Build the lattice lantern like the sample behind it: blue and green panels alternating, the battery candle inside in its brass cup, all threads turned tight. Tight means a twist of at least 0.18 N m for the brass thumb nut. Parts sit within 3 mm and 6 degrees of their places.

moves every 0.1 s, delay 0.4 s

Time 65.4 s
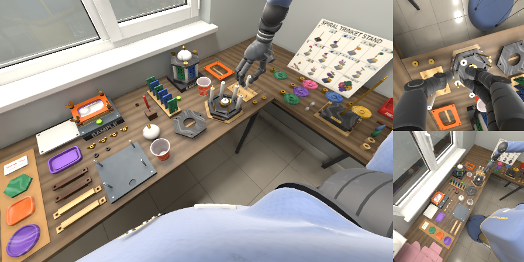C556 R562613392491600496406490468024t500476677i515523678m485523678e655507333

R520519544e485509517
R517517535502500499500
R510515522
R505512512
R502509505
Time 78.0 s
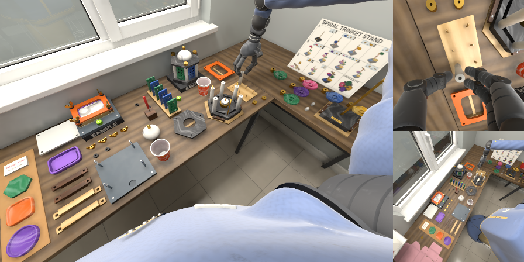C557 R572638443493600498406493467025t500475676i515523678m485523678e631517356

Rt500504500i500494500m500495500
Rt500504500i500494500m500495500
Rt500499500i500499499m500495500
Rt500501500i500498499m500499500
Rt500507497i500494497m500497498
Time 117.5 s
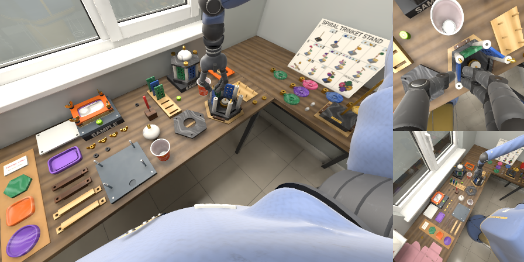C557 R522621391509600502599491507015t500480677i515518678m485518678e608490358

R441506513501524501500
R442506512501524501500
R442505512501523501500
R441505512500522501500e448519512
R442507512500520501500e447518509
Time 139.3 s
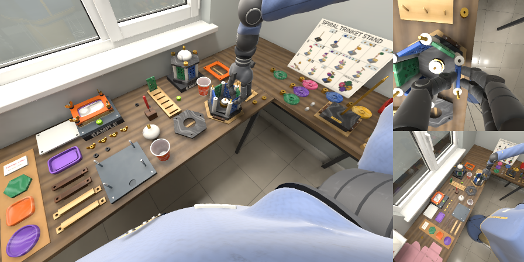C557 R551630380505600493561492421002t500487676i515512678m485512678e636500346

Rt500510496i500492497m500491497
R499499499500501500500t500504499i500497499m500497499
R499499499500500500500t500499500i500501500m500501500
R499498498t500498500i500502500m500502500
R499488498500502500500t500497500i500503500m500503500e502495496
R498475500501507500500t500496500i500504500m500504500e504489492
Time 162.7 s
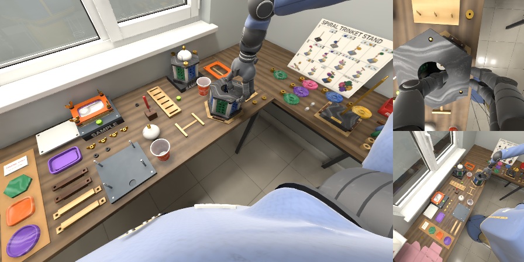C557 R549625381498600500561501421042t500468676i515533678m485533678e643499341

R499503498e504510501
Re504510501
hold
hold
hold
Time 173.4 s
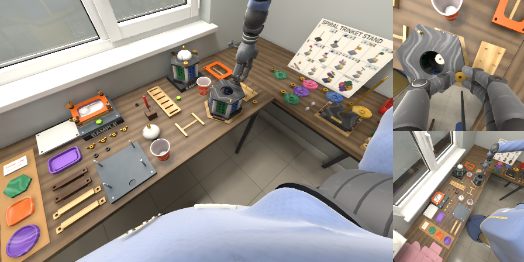C557 R555620403499600499562502579012t500482677i515517678m485518678e641504344

R499502499
hold
R500499498
hold
R499498499
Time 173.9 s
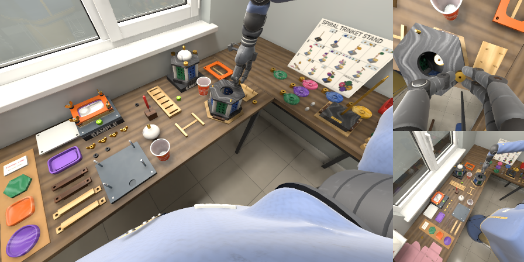C557 R555622403499600499562502579012t500482677i515517678m485518678e641506345

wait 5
R500499499500503500500
R499499499500520500500
R499498499500538499500
R499499500500547499500e502508502
R499499500500549499500
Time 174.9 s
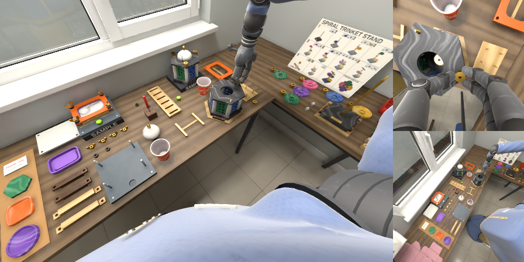C557 R555622403499600499562502579012t500482677i515517678m485518678e641506345

R499498500500548499500
R500499500500548500500e502507501
R500499500500548500500
R500499499500548499500
R501499499500548499500e502508501
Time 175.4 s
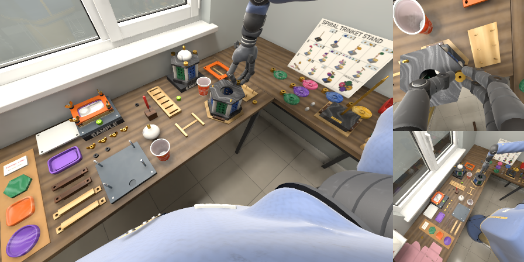C557 R555622404499600499597501524012t500482677i515517678m485517678e642509346

R501499499500548499500m500492498
R501499499500549500500
R501499499500549500500e503508500
R501499498500548499500
R501499498500548499500
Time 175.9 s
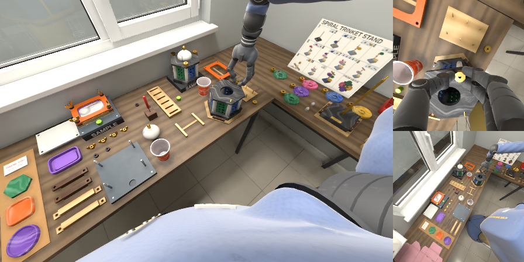C557 R555623404499600499579500438012t500482677i515516678m485517678e643512346

R501499498500547500500e503507500
R501499497500546500500
R500499497500545499500e499497500
R500499497499544499500e497490499
R500499497500544500500
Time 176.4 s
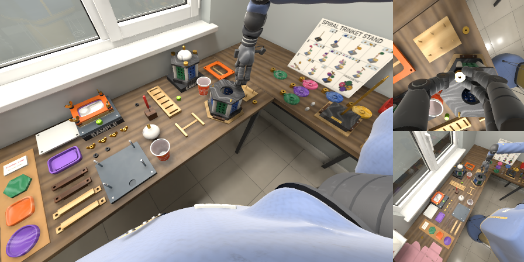C557 R556622405499600500508500400012t500482677i515516678m485517678e644516346

R500499497500545500500e503504499
R500499497499547500500
R499499497499548499500
R499499496500546499500e501506501
R498499496500545499500e499494499
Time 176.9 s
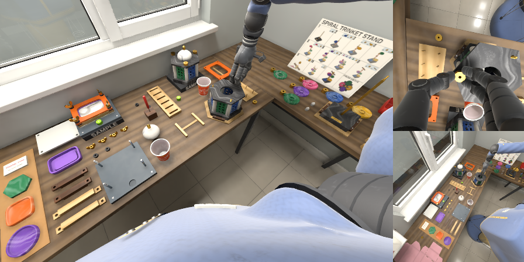C557 R556622404499600500429499429012t500482677i515516678m485517678e645515345

R498499497500545500500e498489498
R498499497500545500500
R498499497500545500500
R498499498500546500500e500507502
R498499498500547500500
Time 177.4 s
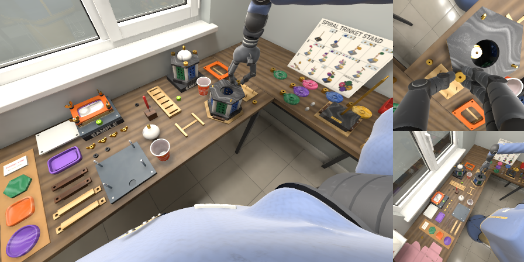C557 R556623403499600500400499509012t500482677i515516678m485518678e645515345

R497499498500547500500e499505502
R497499498499547500500
R497499499499544500500
R498499499500528500500
hold
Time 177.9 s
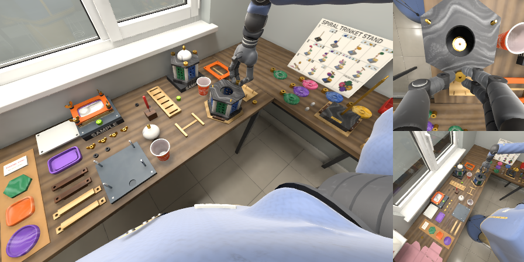C557 R556623403499600500450499587012t500482677i515516678m485518678e645516346

hold
R499499498500500500500
hold
hold
R499499499500497500500t500508497i500494498m500493498e498495500
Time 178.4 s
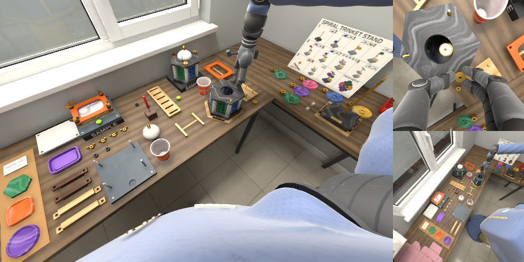C557 R555623403499600500509500600012t500482677i515517678m485518679e645518346

R500498500500492500500t500503499i500498499m500498499e496488499
R500498500500480500500t500499500i500501500m500501500e495486499
R500498500500469500500t500498500i500502500m500503500
R500498500500463500500t500497500i500503500m500504500e499495499
R501499499500458500500t500497500i500505500m500505500
R500498499500454501500t500494499i500506500m500506500e500494498
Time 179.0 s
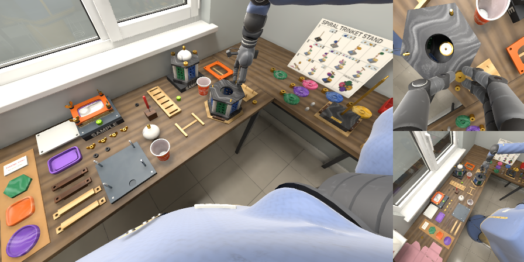C557 R555622403499600500503500600013t500482677i515517678m485518679e644515346

R500498499500453501500t500495499i500504500m500503500
R500498500500453500500t500497500
R500499500500452500500e498496500
R499498500501452500500t500501500
R499497499501452500500e498494499
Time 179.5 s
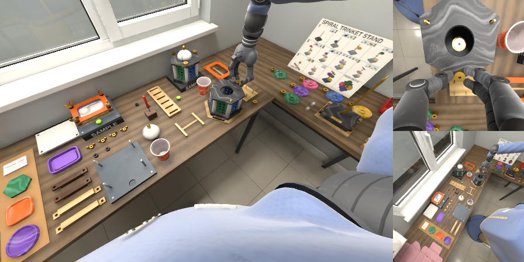C557 R556622403499600499437500577023t500477677i515522678m485523679e643510345

R499498499500453500500
R499498500500453500500e498495500
R499499500500453500500
R499499499500453500500e497494500
R499499499500453501500
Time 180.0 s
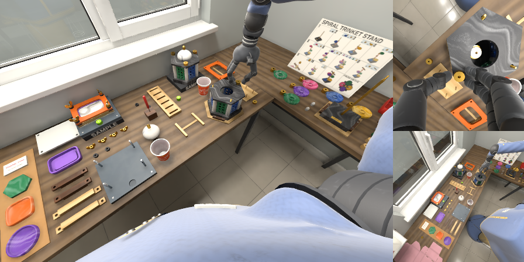C557 R556622404499600500400499498027t500474677i515524678m485525679e642507345

R499498499500454501500e501502500
R499498499501456500500
R498498500501456500500
R498498499500455500500e498495500
R498498499500453500500
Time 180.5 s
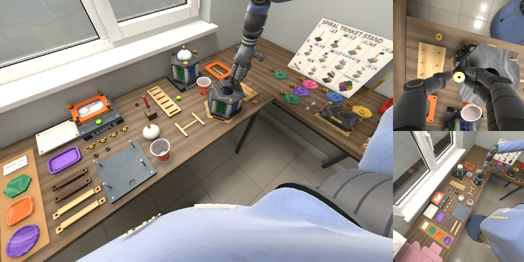C557 R556622404499600499432499427027t500474677i515524678m485525679e641503344

R498498499500452500500e497494500
R499499498500453500500e497493499
R499498498500453501500
R499498498500453501500e497493499
R499498498501453500500
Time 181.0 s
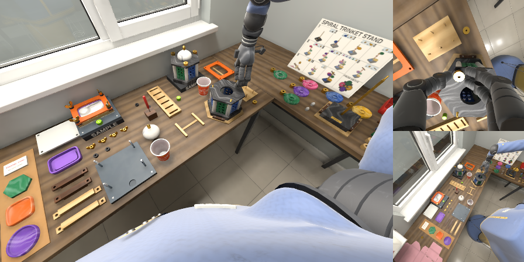C557 R555622404499600499520499402027t500474677i515524678m485525679e639501345

R499498499501453500500
R499498499500453500500e496493499
R499498498500452501500
R499499498500453501500e496492499
R500499498500453500500
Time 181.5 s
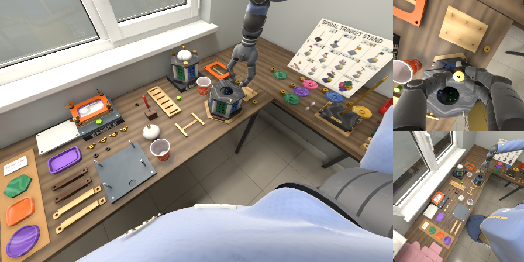C557 R555622404499600499585500447027t500474677i515524678m485525679e637496344

R500498498500452500500
R500498498500456500500
R500498498500473500500e498496499
hold
hold
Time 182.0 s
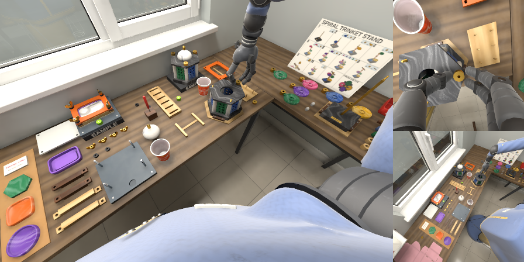C557 R555623404499600499591501541027t500474677i515524678m485525679e635491343

hold
R498499499t500504500i500496500m500495500
R497499498501501500500t500505500i500495500m500494500e505510502
R498498498501502500500t500505500i500495500m500494500
R499498498500502500500t500505500i500495500m500494499
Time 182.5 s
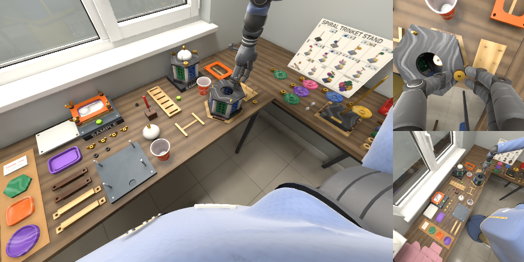C557 R555622403499600499566501575027t500474677i515524678m485525679e633489343

R499498499500504500500t500505500i500495500m500494500
R498499499500509500500t500501500i500500499m500498500
R498499499500524500500t500503499i500497499m500497499
R498499499500540500500t500506497i500495498m500494497
R499499500500546500500t500509496i500491497m500491496e504511503
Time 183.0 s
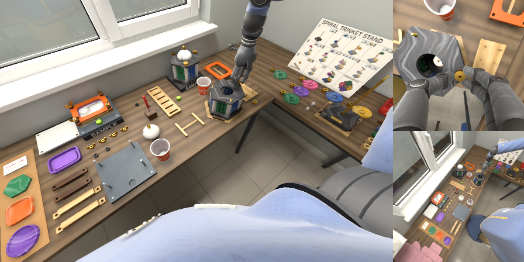C557 R555622403499600500568501573016t500480677i515519679m485518678e634491343

R499499500500547500500
R499498500500547500500t500509496
R499498500500547500500t500509497e504510502
R499498499500548499500
R499498499500547499500
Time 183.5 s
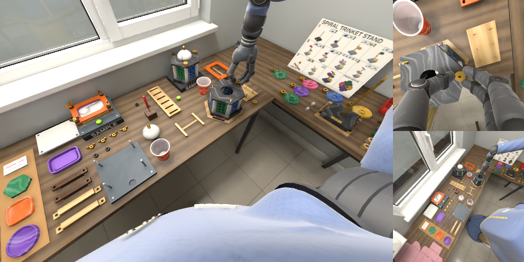C557 R555622403499600499598501521013t500481676i515518678m485517678e636494343

R499499499500547500500e504510502
R500499499500547500500
R500498499500547500500
R500499499500547500500e504510501
R500499498499547500500
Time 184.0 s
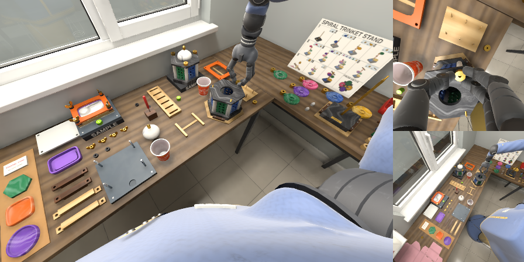C557 R555622404499600500577500436013t500482676i515518678m485517678e638500344

R500498498499547500500
R500499498500548499500e503507501
R500499497500547499500
R499499497500547500500
R499499497499547500500e503509501
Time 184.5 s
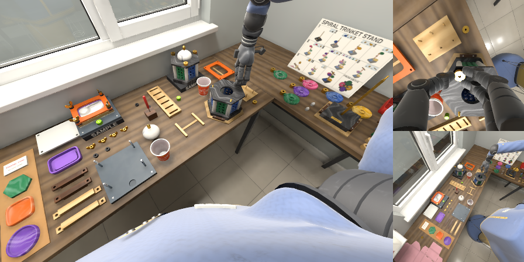C557 R555622404499600499499499400013t500481677i515517678m485516678e640504345

R499499497499547500500i500494498m500494498
R499499497500547499500
R499499497500547500500e503508501
R499499496500547500500
R498499496499548500500
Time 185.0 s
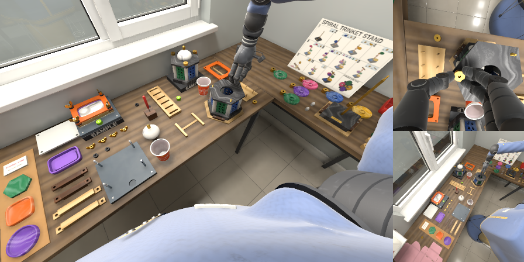C557 R556622404499600500421499439013t500481677i515517678m485516677e642507345

R498499497499547500500e502508501
R498499497500547500500
R497499496500547500500e503507500
R497499497500547500500e502507501
R497499497499547500500
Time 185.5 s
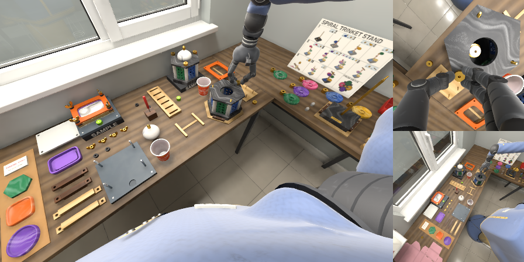C557 R556623404499600499403499524012t500481677i515516678m485516678e643512345

R497499497499547500500e501508502
R497499497500547500500
R496499498500546500500
R497499498500531500500e500505501
R497499498500512500500
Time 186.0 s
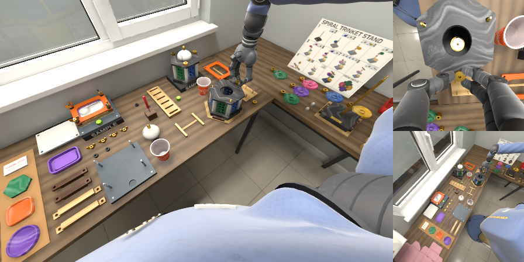C557 R556623403499600499450500587012t500481676i515517678m485516678e644515346

hold
hold
R499498499500500500500
hold
hold
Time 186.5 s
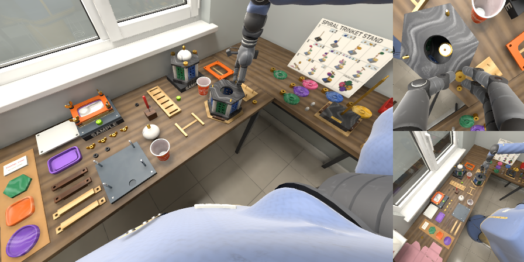C557 R555622403499600500512501599012t500482676i515517678m485517678e645516346

hold
R499498499500500500500
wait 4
R498499499500496500500t500505498i500496499m500496499e499498500
R497499499500491500500t500501500i500499500m500499500e496491500
R497499499500479500500t500499500i500501500m500502500e496486499
R498499499500467500500t500497500i500503500m500503500
R499499499500460500500t500496500i500504500m500504500e499495499
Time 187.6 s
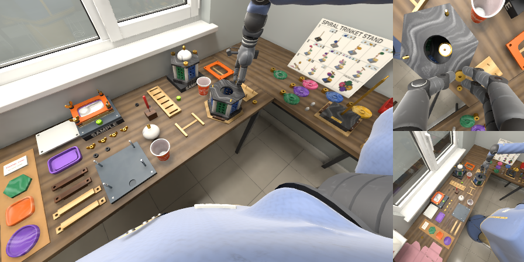C557 R556622403499600499512501599012t500482676i515517678m485517678e645516346

R500499499500456501500t500494500i500505500m500505500
R500498499500453501500m500505500e500495498
R500498499501452500500m500503500
R499498500501453500500m500501500
R499498500500452500500i500501500e498495500
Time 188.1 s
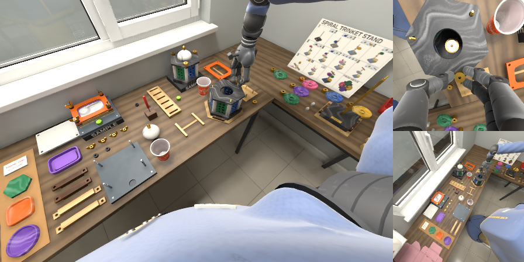C557 R555623403499600499475501597017t500479677i515519678m485520678e643511346

R500499500500452500500
R500499499500453500500e499494499
R499498499500452501500
R499497500500452500500e497494500
R500499500500454500500
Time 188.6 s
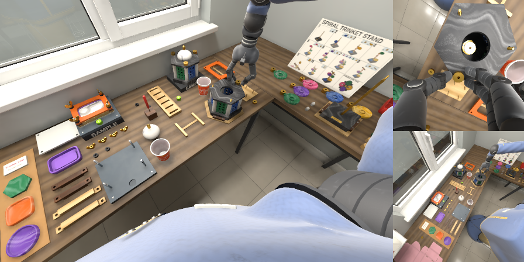C557 R555622403499600499406499533027t500474677i515524678m485524678e642507345

R499499500501455500500
R499499499501456500500
R498498499500455500500
R498498499500453500500
R498498499500452501500e497495500
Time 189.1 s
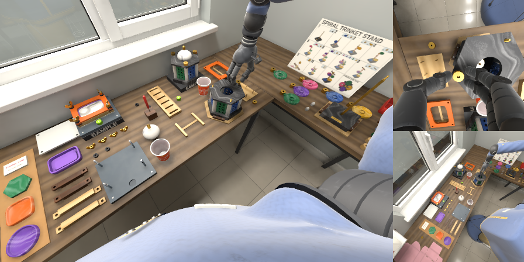C557 R555622404499600499411499454027t500474677i515524678m485524678e640504345

R499498499500453501500
R499498499501453500500
R498498499501452500500e496493500
R499498498500452500500
R499498498500453500500e496492499
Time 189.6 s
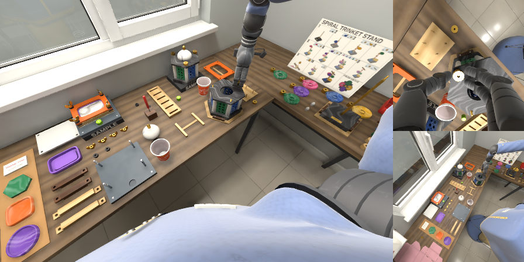C557 R555623404499600499487499401027t500474677i515524678m485524678e639501345

R499499498500453501500
R499498498500453501500e496493499
R499498498500452500500
R499498498501452500500
R500499498501452500500e496493499
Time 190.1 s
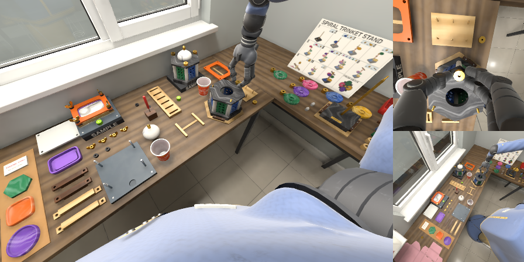C557 R555623404499600499569500428027t500474677i515524678m485524678e637497344

R500498498500452500500
R499498498500452500500e494491499
R499499498500453501500
R500498499500458501500
R500498499500475500500
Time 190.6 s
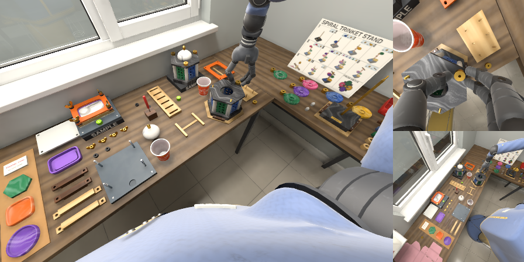C557 R555623403499600500600501510027t500474677i515524678m485524678e635492343

R499498499500491500500
hold
hold
R499499498500501500500t500505500i500495500m500495500
R499499498500502500500e503507502
